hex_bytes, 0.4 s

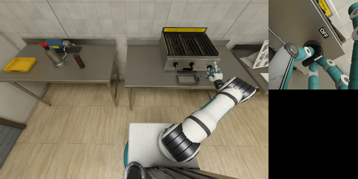R 707 680 671, 2 0 100, 100 0 -2, 7, tips 0 -11 145, 89 -29 145, 6 10 145, -6 10 145, -98 -32 142. Base. Camera 804, 0 84 54, 100 0 0

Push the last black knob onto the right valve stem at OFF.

7E47FE92C7DF7F47E8D4480080080080080080080D7F27FF800800800800800800800800800
